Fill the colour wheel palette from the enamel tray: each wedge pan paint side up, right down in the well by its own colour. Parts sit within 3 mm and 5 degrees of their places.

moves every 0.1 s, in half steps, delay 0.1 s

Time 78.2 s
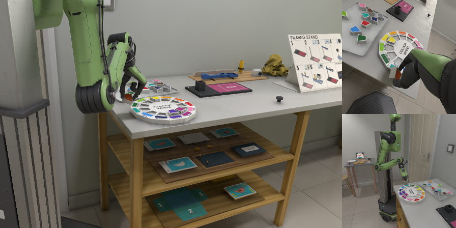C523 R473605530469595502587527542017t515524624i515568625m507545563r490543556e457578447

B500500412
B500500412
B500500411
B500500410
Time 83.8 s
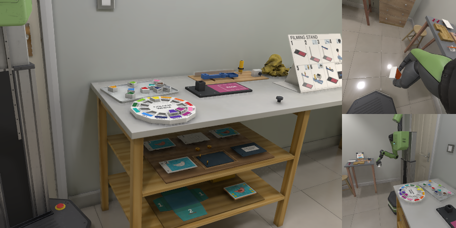C523 R381605418516595526498527404017t515524624i515568625m507545563r490543556e316578469

B501500512
B500500517
B500500522
R503500500500498500500 B500500526
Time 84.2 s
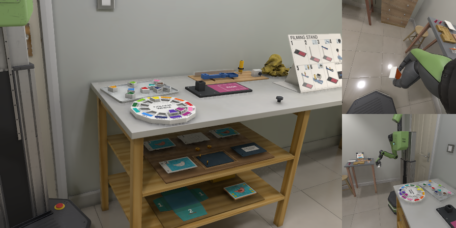C523 R385605419514595527502527404017t515524624i515568625m507545563r490543556e319578466

B500500531
B500500536
B500500541
B500500545
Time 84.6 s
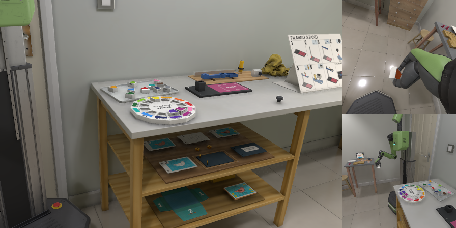C523 R395605421511595529513527405017t515524624i515568625m507545563r490543556e324578462

B500500549
B500500553
B500500557
B500500561
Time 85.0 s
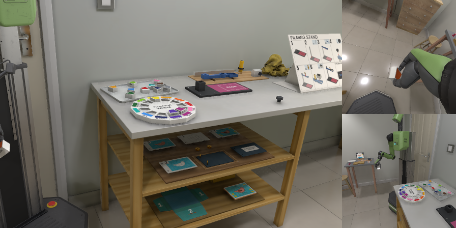C523 R407605426507595530526527407017t515524624i515568625m507545563r490543556e331578456

B500500565
B500500568
B500500571
B500500574
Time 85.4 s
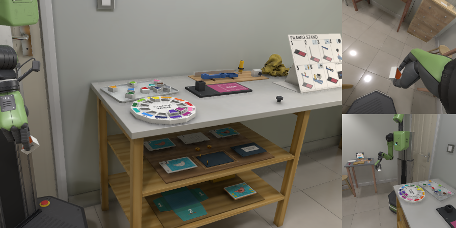C523 R422605436501595531543527414017t515524624i515568625m507545563r490543556e342578450

B500500577
B500500579
B500500582
B500500584
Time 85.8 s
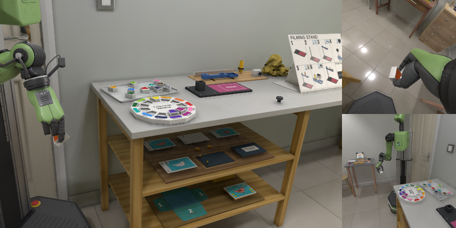C523 R437605451494595530562527426017t515524624i515568625m507545563r490543556e356578447

B500500586
B500500587
B500500587
B500500588
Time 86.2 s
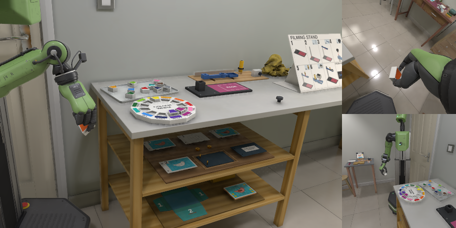C523 R449605470487595528578527444017t515524624i515568625m507545563r490543556e372578447

B500500589
B500500590
B500500589
B500500590
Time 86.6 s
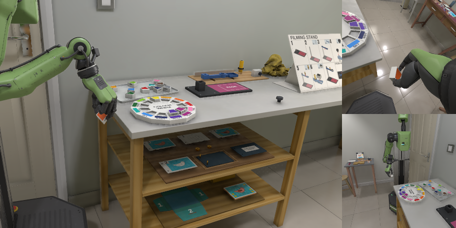C523 R456605494480595523590527466017t515524624i515568625m507545563r490543556e388578451

B500500589
B500500587
B500500586
B500500584
